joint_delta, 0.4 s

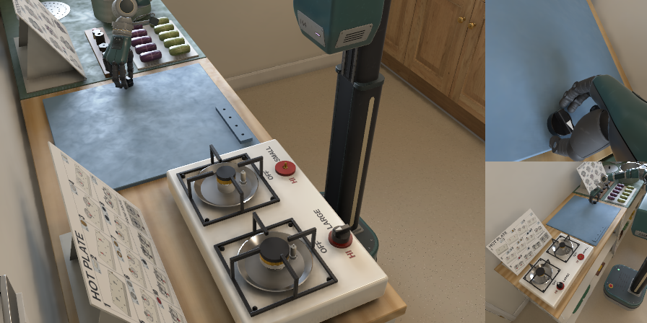R joints 75 68 -92 80 118 -48 -55, 557 -343 891, -1 0 -100, 63 78 -1, 44, tips 15 17 125, 24 76 126, 6 76 125, -10 40 66, -22 39 59. Torso joints 718. Base. Camera 831 1126 1767, -32 -69 -65, -90 43 -2

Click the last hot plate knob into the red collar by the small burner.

R498499500499500501499484t500507500i500490500m500492500r500500500l501500500 B500500500
